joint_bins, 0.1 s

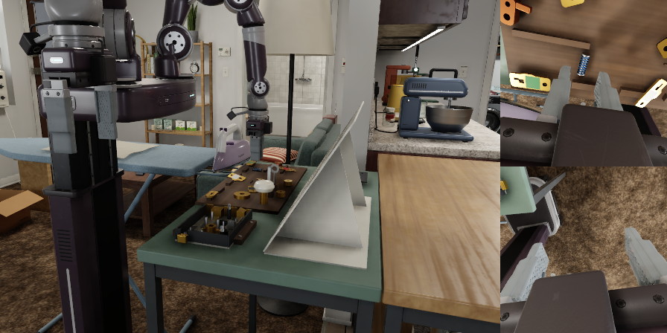R joints 66 17 11 122 1 30 -67, 189 -477 248, 1 1 -100, 0 -100 -1, 94. L joints 18 10 75 89 1 7 -25, 300 268 63, 0 0 -100, -10 -100 0, 31. Torso joints 867. Base. Camera 532 -983 352, -19 95 -25, 98 20 1

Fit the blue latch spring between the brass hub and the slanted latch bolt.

128 128 128 128 128 128 128 255 128 130 128 126 126 128 125 68 128 128 128 128
